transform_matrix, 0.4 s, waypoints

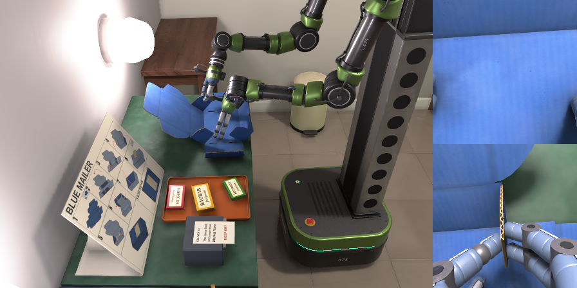R 599 -106 74, 35 0 -94, -1 -100 0, 0, tips 0 -8 144, 12 6 146, -12 6 146. L 546 16 18, 35 -3 -94, -17 -99 -3, 126, tips 0 75 145, 12 -74 147, -12 -75 146. Base. Camera 591 1269 953, -1 -77 -64, -100 6 -5
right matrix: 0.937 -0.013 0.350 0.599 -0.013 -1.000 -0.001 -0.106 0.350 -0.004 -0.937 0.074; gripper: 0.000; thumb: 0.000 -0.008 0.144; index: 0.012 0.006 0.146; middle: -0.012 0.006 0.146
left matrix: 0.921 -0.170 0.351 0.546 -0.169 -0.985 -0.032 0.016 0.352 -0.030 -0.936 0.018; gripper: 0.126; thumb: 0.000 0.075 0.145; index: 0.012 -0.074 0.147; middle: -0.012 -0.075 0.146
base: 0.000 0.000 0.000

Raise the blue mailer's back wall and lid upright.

right matrix: 0.738 -0.007 0.674 0.552 -0.006 -1.000 -0.004 -0.105 0.674 -0.001 -0.738 0.042; thumb: 0.000 0.013 0.133; index: 0.012 -0.012 0.137; middle: -0.012 -0.009 0.138
left matrix: 0.925 -0.167 0.340 0.543 -0.167 -0.986 -0.030 0.017 0.340 -0.029 -0.940 0.005; gripper: 0.118; thumb: 0.000 0.063 0.149; middle: -0.012 -0.042 0.154
